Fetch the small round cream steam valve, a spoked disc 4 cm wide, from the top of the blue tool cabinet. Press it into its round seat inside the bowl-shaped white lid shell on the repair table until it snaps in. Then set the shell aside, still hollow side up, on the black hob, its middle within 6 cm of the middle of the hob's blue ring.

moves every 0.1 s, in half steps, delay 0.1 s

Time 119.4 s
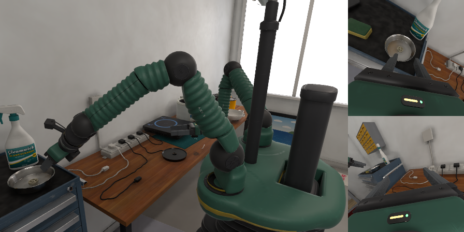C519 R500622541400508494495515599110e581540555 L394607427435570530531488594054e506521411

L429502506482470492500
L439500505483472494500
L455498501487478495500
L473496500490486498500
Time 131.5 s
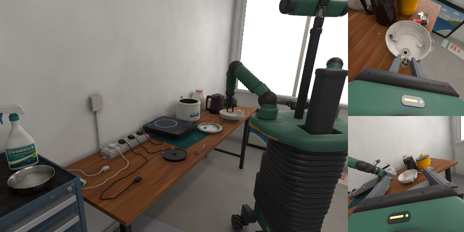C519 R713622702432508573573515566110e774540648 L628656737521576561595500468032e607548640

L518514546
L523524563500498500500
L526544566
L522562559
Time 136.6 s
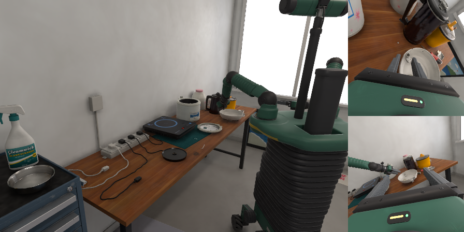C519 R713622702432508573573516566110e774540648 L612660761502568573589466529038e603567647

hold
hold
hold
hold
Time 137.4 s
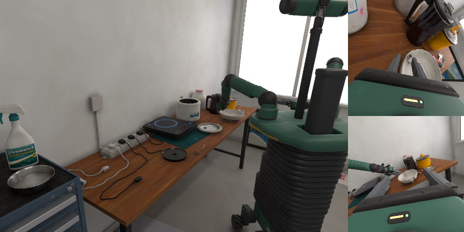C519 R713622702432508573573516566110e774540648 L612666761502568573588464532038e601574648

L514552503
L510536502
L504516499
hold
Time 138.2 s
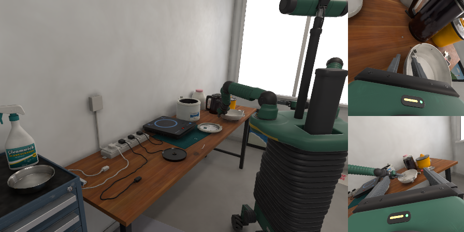C519 R713622702432508573573516566110e774540648 L614675762501568574588464531028e601583649

hold
hold
hold
hold
L500488497
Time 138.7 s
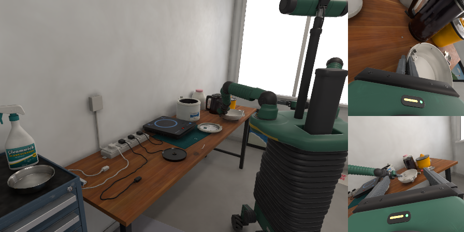C519 R713622702432508573573516566110e774540648 L614675762501568574588465531008e601584649

L500474497
L502448496500500497500
L502420493
L489404480
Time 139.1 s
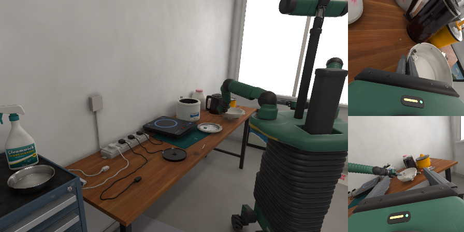C519 R713622702432508573573516566110e774540648 L614666762501567574588464531008e601575648

L472404461
L454424439499496499500
L437456420499488499500
L427482409500480497500
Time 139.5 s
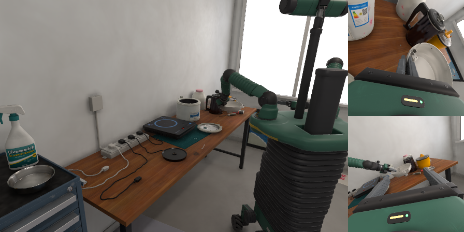C519 R713622702432507573573516566110e774540648 L605651751498568573587465535008e594560637

L422492406501476499500
L422496406501476499500
L423498405501474499500
L423500405501472499500
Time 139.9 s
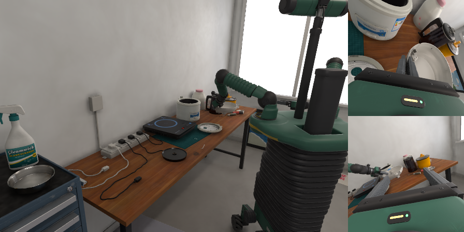C519 R713622702432508573573515566110e774540648 L589650732486567573579464549008e580560620

L423500405499472499500
L422500406499474499500
L422500406500474500500
L420498408500472500500
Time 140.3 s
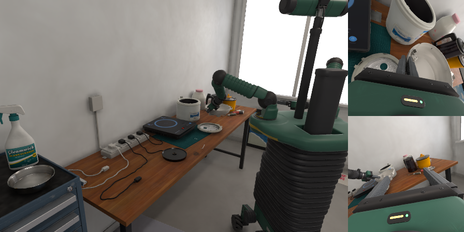C519 R713622702432508573573515566110e774540648 L573651712472568568569464563008e574559604

L417498410501472499500
L411498416501472499500
L407500420500474500500e495492445
L404500425500474500500e499490455
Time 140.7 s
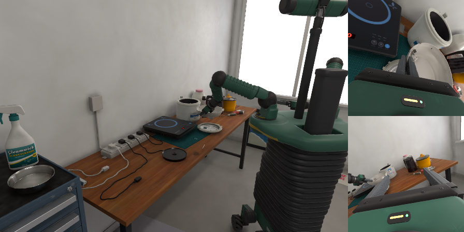C519 R713622702432508573573515566110e774540648 L554651695460568562555464575008e572558591

L402498430500474500500
L398498437500476500500
L395498442500478500500
L392496450501478499500
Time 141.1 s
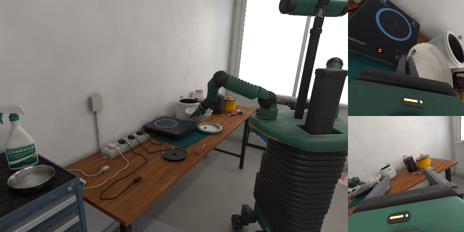C519 R713622702432508573573515566110e774540648 L533652682450568554541464584008e572557584

L389496456503478500500
L388496464501478501500
L388498470500478500500
L388498479500476500500
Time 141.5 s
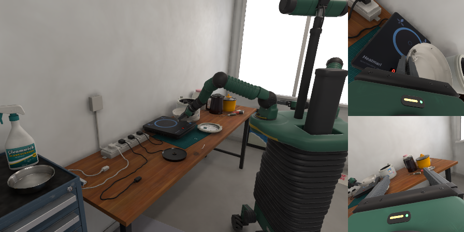C519 R713622702432508573573515566110e774540648 L509653674442568545528464589007e571559585

L386496483501476501500
L389496489501478501500
L396496493501480501500
L415494497501484501500
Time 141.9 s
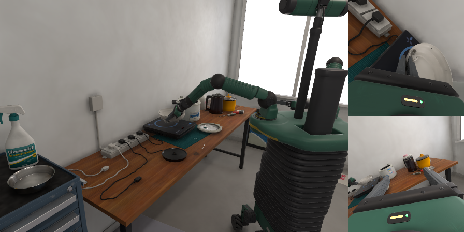C519 R713622702432508573573515566110e774540648 L485654671436568535513464592007e570564596

L443492498501490501500
L469492499501494501500
L489494497
hold
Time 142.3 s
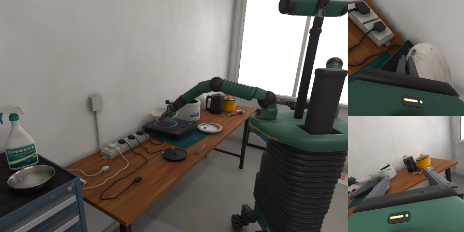C519 R713622702432508573573515566110e774540648 L476653671434568532508464593007e570569600

hold
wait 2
L503494500
L506492500
hold
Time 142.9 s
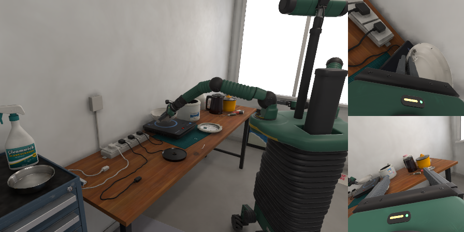C519 R713622702432508573573515566110e774540648 L476653671434568532508464593007e570569600

L504494499503500500500
hold
hold
hold
L503504497
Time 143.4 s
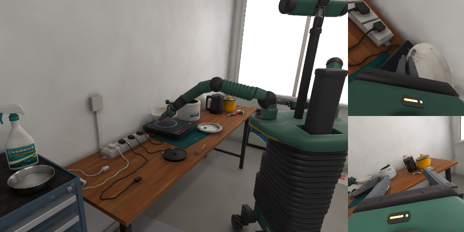C519 R713622702432508573573515566110e774540648 L477653671434568532508464593007e570569600

L503514497
L501524499
L500526497
L500520497
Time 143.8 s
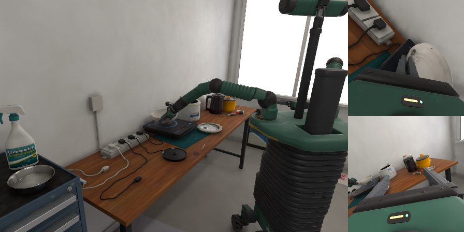C519 R713622702432508573573515566110e774540648 L476659671434568532508464593007e569572601

L503514497
hold
hold
hold
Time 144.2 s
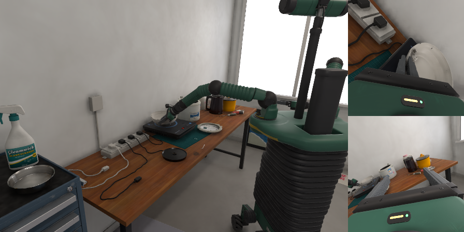C519 R713622702432508573573515566110e774540648 L476660671433567533508463593007e569574601

hold
L501496499
hold
hold
L501496499501500501500
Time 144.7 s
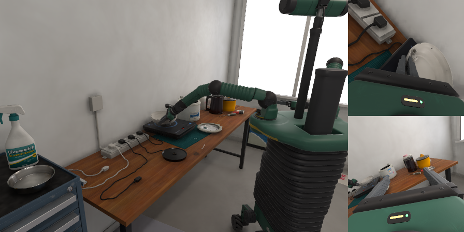C519 R713622702432508573573515566110e774540648 L476660671434567533508463593007e569574601

L501498499500500500527
L504498499
hold
L504496499
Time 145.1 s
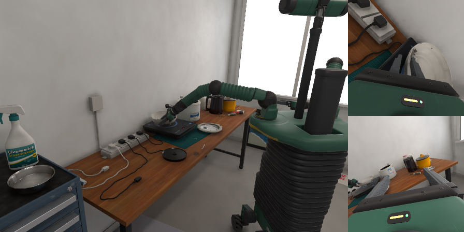C519 R713622702432508573573515566110e774540648 L476661671434568533508463593034e569574601

L503492497
L503482494
L502466490
L501446486
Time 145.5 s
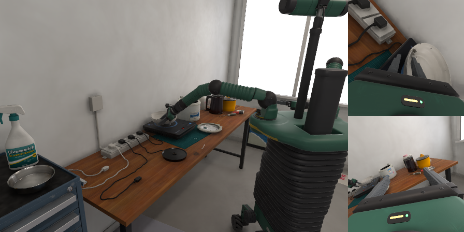C519 R713622702432508573573515566110e774540648 L476658670434567533508463593034e569571600

L505428479
L521418473
L538420465
L560432461
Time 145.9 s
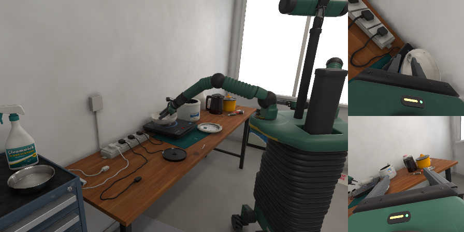C519 R713622702432508573573515566110e774540648 L480643665433567533508463593034e573558594

L571446462
L568456464499500499500
L556466470
L542476478
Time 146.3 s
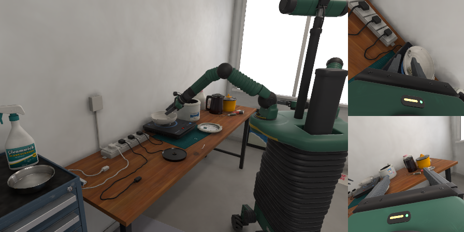C519 R713622702432508573573515566110e774540648 L493634658433567532508464593034e579544586

L527484486
L513492493
hold
hold
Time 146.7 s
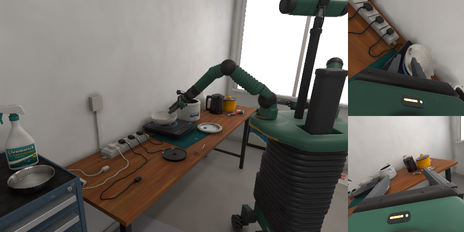C519 R713622702432508573573515566110e774540648 L496632657434568532508464593034e581541584

hold
hold
hold
hold
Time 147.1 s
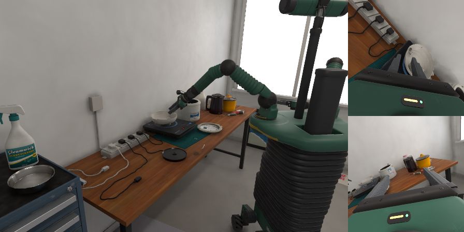C519 R713622702432508573573515566110e774540648 L496632657434568532508464593034e581541584

hold
hold
hold
hold
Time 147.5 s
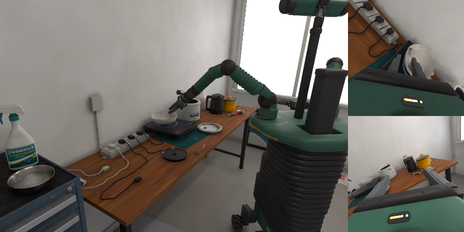C519 R713622702432508573573515566110e774540648 L496632657434568532508464593034e581541584

done
